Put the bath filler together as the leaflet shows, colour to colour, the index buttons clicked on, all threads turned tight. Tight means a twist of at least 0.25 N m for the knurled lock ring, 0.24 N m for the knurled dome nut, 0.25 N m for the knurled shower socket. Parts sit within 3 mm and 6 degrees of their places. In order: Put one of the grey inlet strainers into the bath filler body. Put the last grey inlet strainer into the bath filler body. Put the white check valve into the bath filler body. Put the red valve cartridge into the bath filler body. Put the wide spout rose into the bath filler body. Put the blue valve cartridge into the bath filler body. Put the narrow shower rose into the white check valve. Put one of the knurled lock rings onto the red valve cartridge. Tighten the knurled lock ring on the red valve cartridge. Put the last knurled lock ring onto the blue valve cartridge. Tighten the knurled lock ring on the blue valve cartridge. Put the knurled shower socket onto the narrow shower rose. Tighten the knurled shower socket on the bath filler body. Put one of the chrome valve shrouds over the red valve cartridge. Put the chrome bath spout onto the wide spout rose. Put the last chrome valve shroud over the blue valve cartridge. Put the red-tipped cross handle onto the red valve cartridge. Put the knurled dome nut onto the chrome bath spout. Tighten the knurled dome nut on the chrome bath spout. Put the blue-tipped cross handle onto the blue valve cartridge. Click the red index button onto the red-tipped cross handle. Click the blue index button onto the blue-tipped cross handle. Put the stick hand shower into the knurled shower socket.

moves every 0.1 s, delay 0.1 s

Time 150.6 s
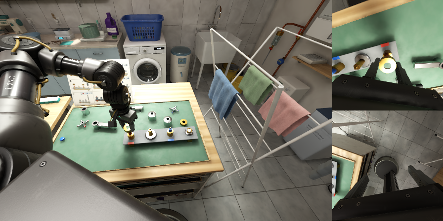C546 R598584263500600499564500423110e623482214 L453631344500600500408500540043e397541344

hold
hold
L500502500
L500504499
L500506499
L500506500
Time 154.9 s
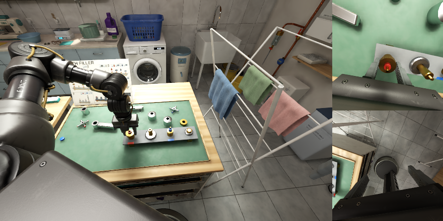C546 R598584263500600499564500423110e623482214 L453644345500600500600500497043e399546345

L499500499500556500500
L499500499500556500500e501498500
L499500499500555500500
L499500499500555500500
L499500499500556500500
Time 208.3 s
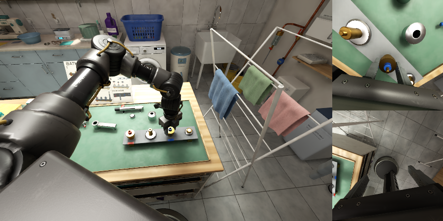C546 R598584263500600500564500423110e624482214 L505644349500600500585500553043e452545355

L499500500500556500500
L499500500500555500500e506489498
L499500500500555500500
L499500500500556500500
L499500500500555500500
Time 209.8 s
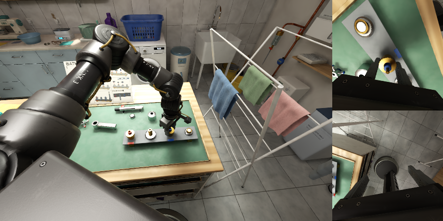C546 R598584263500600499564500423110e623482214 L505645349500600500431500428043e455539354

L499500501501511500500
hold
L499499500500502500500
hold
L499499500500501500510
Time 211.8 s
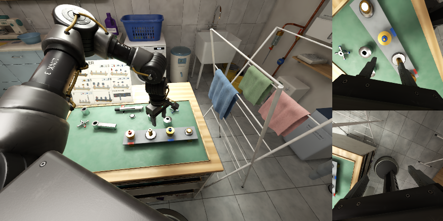C546 R598584263500600499564500423110e624482214 L489628355500600500437500422060e438527353

L458501514500481501500e457511496
L458502514500481501500
L458503514500481500500
L457503514500481500500
L457503514500481500500
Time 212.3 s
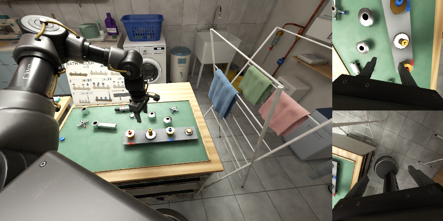C546 R598584263500600499564500423110e624482214 L466629362500600500468500405060e415532350

L459503513500481500500
L459504513500481501500
L459504514500481501500e472505487
L458504514501481500500e474504486
L458504514501481500500
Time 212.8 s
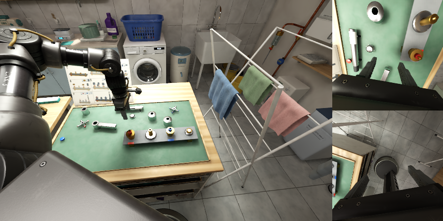C546 R598584263500600499564500423110e624482214 L444631370500600500503500400060e397536343

L458505513500481500500
L459505513500481500500
L458506514500481501500
L458506514500482501500
L459505514500482501500
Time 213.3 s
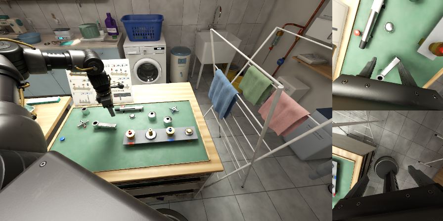C546 R598584263500600499564500423110e624482214 L422634377500600500537500407060e385540336

L458506514500481500500
L459506513501481500500
L458506513501481501500
L458506514500481501500
L459507514500481500500
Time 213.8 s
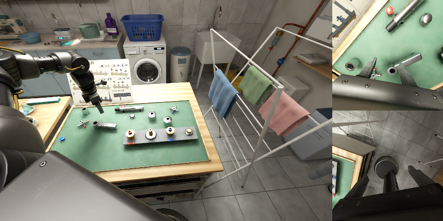C546 R598584263500600500564500423110e624482214 L400637384500600500567500425060e380544332

L459507515501481500500
L459507514501482501500e504512504
L459507513500482501500
L462508512500485500500
L466508512501489500500
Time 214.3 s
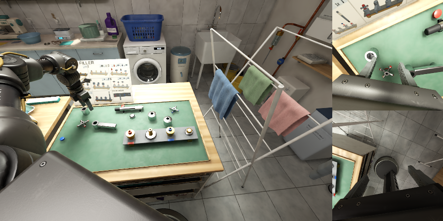C546 R598584263500600500564500423110e624482214 L378641392500600500588499452060e381549334

L473507510501493501500
L481505506500497501500e516515513
L490502503
hold
hold
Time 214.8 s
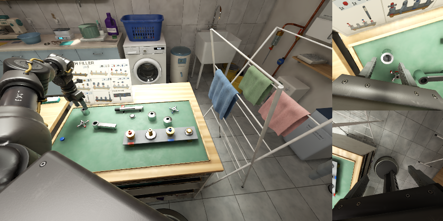C546 R598584263500600499564500423110e624482214 L367644395500600500592500460060e389556340

L500500500
hold
hold
hold
L500506501
L500512502
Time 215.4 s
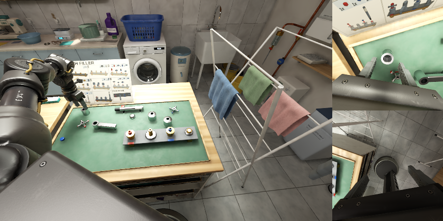C546 R598584263500600499564500423110e624482214 L367644396500600500592500460060e389556340

L499517502
L499518503
L500516501
L500513500
L500509500
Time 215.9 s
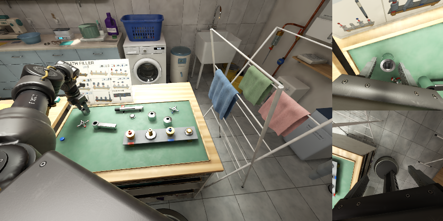C546 R598584263500600499564500423110e624482214 L367653396500600500592500460060e394563342

L500506500
L500503500
hold
L500500500
L500500500500500500460
L500500500500500500460
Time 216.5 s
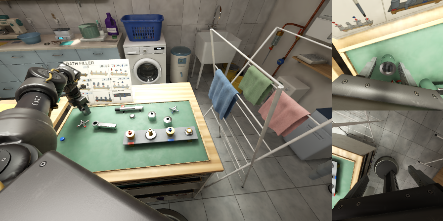C546 R598584263500600499564500423110e624482214 L367655396500600500592500460060e395565342

L500499500500500500460
hold
L500500500500500500460
L500500499500500500490
L500500499500500500490
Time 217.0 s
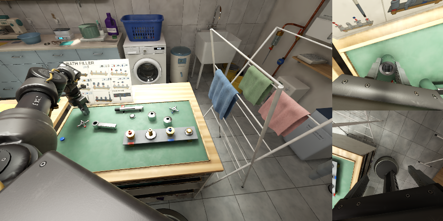C546 R598584263500600499564500423110e624482214 L367655397500600500592500460037e395565343

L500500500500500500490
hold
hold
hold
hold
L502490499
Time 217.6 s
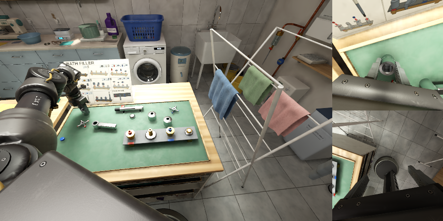C546 R598584263500600499564500423110e624482214 L367655397500600500592500460037e395565343

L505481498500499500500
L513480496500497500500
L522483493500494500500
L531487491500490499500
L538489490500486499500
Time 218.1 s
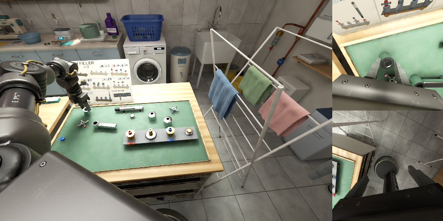C546 R598584263500600499564500423110e624482214 L374647395499600500594501466039e387557339

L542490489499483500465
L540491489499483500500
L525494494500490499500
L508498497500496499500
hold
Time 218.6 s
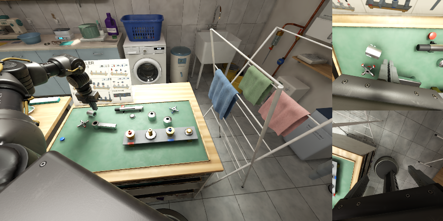C546 R598584263500600499564500423110e623482214 L390642390500600501599500489000e381554334

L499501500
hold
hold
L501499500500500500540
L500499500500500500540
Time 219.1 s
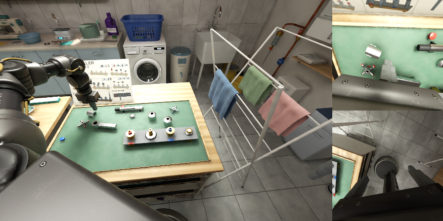C546 R598584263500600499564500423110e624482214 L391643390500600500599500489000e381554333

L500500500500500500540
L500500500500500500540
L500500500500500500540
L500500500500500500540
L500500499500500500540
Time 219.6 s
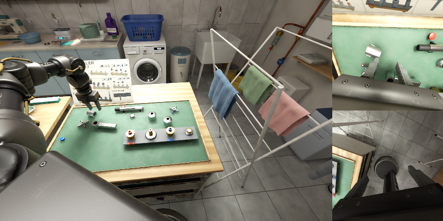C546 R598584263500600499564500423110e624482214 L391643390500600500599500489055e381554334

L500500499500500500538
hold
hold
hold
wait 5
L500500501502496500460
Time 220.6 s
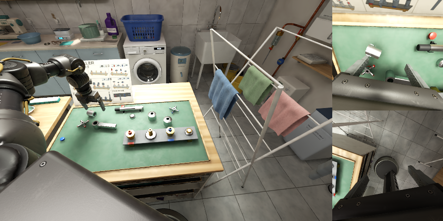C546 R598584263500600499564500423110e624482214 L391643390500600500599500489100e381554334

L500501501504491500460
L500502501506487500462
L499502501507485500500
L499502501507484500500
L499502501508483501500
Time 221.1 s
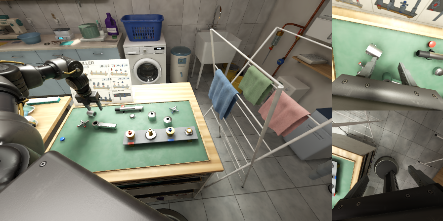C546 R598584263500600499564500423110e624482214 L390644391499600508600500506058e377554330

L499503502508482502500
L499503502508482502500
L499503501507483502500
L498502501507483503500
L497502500507482504500
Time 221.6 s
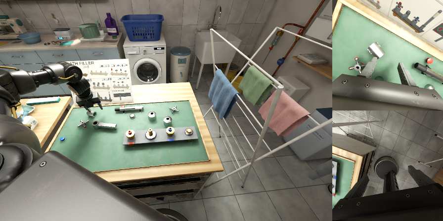C546 R598584263500600499564500423110e624482214 L390645391492598520593500538058e373556325

L497502500507482504500
L498502501507483504500
L498502501506483505500
L497502500505482505500
L498502500505482506500
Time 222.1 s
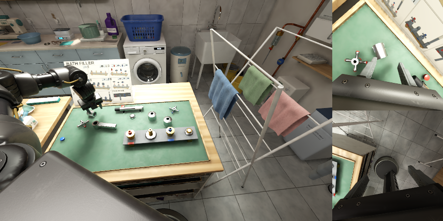C546 R598584263500600499564500423110e624482214 L388646392477593527575500566058e374557327

L497502499505483506500
L497502499505483506500e515501514
L497502498504483507500
L498501499504483507500
L498502499503485506500e522502517
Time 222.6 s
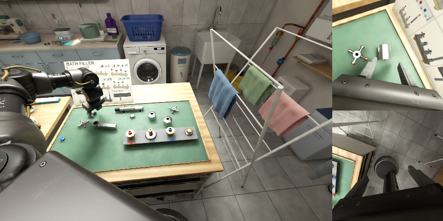C546 R598584263500600499564500423110e624482214 L387648391458587525551500586058e381559334

L498502499502487505500
L499501499502490504500e518498513
L498501498501492504500
L495505500
L492512502e504504502
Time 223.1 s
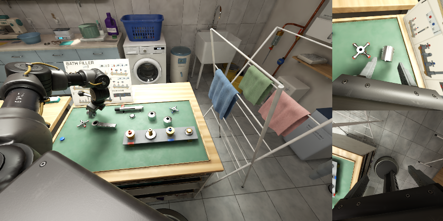C546 R598584263500600499564500423110e624482214 L386648391446582518531499595058e390558340

L489515503e502503501
L489515503
L492513502
L495509501
hold
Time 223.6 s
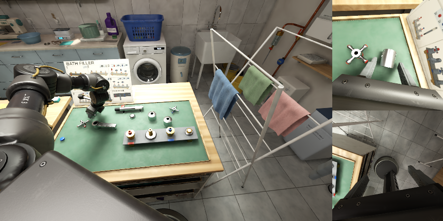C546 R598584263500600499564500423110e624482214 L381655392445582517530500595058e392561341

L499501500
hold
L500500500500500500460
L500500500500500500460
L500499500500500500460
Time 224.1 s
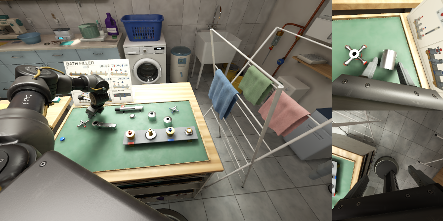C546 R598584263500600499564500423110e624482214 L380656392445582517530500595046e392562341

L500499500500500500462
hold
hold
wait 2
L501499499499498496500
L502498499498497491500
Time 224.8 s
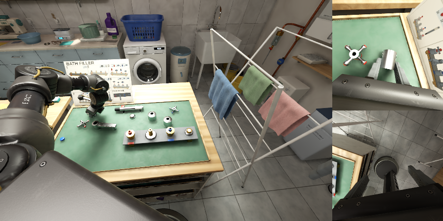C546 R598584263500600499564500423110e624482214 L380656392446582517530500595036e392562341

L503496498496496487500
L504495498496495485500
L504494499496494483500
L504494499496494482500
L504494498497494482500
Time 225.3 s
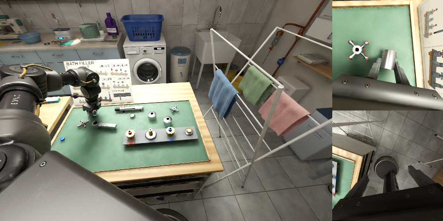C546 R598584263500600499564500423110e624482214 L382654392468595507521500598036e387559338

L504493498497494482500
L505493499498494482500
L505493499498494482500
L504493498498494482500
L504493498498494482500
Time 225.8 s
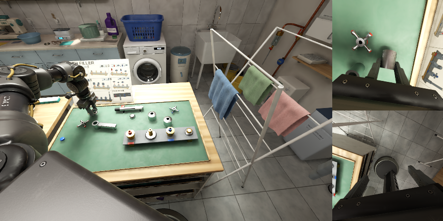C546 R598584263500600499564500423110e624482214 L385651391501600500510500600036e382558334

L504494498499494482500
L504494498500494482500
L504495498500494481500
L504496497500494481500
L504498497501494482500
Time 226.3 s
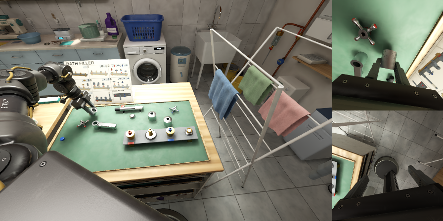C546 R598584263500600499564500423110e624482214 L387648390534594501499500600036e381560333

L503498498501493482500e498509497
L503499499501494482500
L503500499502494482500
L504502500503494482500
L503502501503494482500
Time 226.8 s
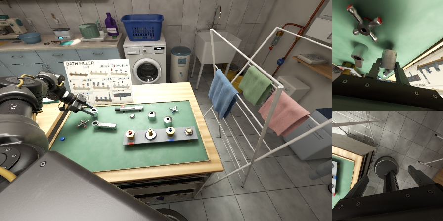C546 R598584263500600499564500423110e624482214 L388648389563577508487500599036e381567332

L503502501503495484500
L502501500502496487500
L502501500502496490500
L502501500502497492500
hold
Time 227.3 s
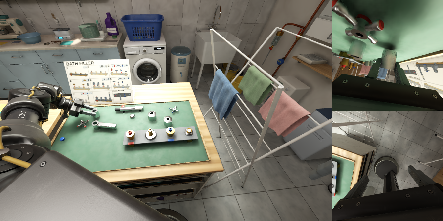C546 R598584263500600499564500423110e624482214 L390649390579559517479500598036e382577331

hold
hold
L500500500
L500502500
L500503500
L500504500
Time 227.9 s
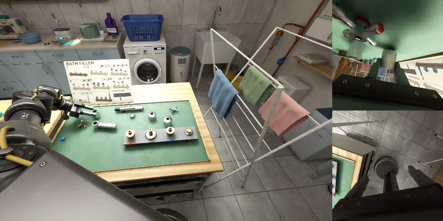C546 R598584263500600499564500423110e624482214 L390650390580558518478500598036e383579330

L500504500
L500504500
L500503500
L500503499
L500502500
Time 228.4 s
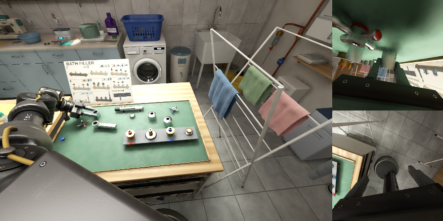C546 R598584263500600499564500423110e624482214 L390652390580558518478500598036e384581331

L500499500
hold
hold
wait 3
L500500500500500500522
hold
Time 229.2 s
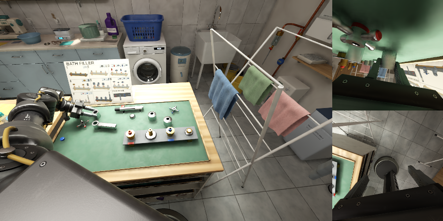C546 R598584263500600499564500423110e624482214 L390652390580558518478500598036e384581331

hold
hold
L500499499
L496495498
L492490498
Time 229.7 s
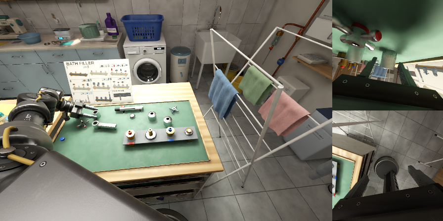C546 R598584263500600499564500423110e624482214 L390652390580558518478500598058e384581331

L486485497
L483481495
L484481496
L487484497
L492491498
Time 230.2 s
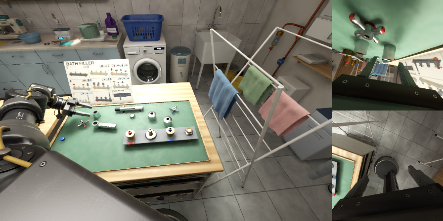C546 R598584263500600499564500423110e624482214 L383644388580558518478500598058e380576329

hold
hold
hold
hold
L502499501499499503500
L503499501498499508500
